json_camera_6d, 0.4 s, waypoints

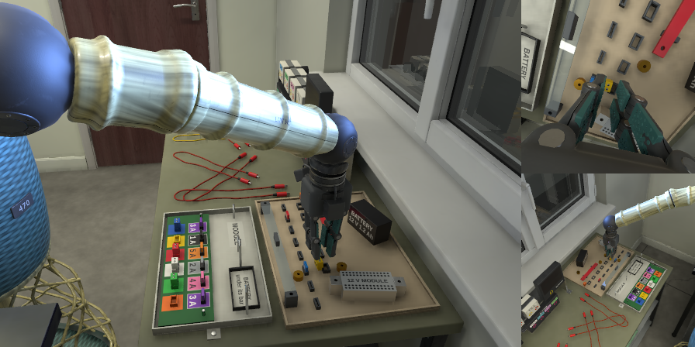R 119 139 830, 0 85 52, 96 -14 23, 19. Base. Camera 620, 0 -86 -51
{"arm": {"position": [0.119, 0.139, 0.830], "rotation": [-0.268, -0.500, 0.823, 0.964, -0.137, 0.230], "gripper": 0.019}, "base": [0.000, 0.000, 0.000]}

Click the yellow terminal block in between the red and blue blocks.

{"arm": {"position": [0.121, 0.168, 0.848], "rotation": [-0.271, -0.500, 0.823, 0.963, -0.138, 0.233], "gripper": 0.019}, "base": [0.000, 0.000, 0.000]}
